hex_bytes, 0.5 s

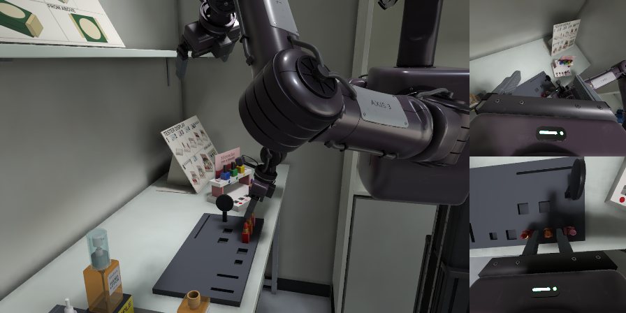R 44 469 950, -33 94 8, 22 0 98, 35. L -72 15 772, -27 62 74, 78 -31 55, 110. Base. Camera 559, 0 29 96, 100 0 0

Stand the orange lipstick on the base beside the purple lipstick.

7467FDA1D800800800AE4800800800800800800000800800800
